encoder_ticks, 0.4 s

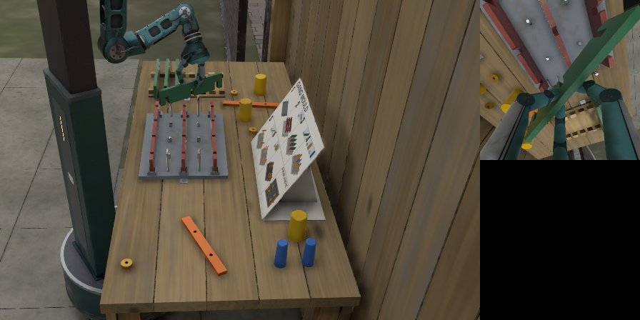R joints 8 -13 128 -37 -102 -114, 295 -86 173, 1 6 -100, -7 100 6, 28, tips 0 -10 153, 30 17 154, -20 12 152. Torso joints 836. Base. Camera -591 -1558 1054, 49 65 -58, 82 -58 5
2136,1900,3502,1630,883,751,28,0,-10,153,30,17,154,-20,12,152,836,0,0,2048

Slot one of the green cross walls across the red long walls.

2405,1855,3492,1630,899,818,13,0,9,143,23,13,151,-12,7,149,836,0,0,2048
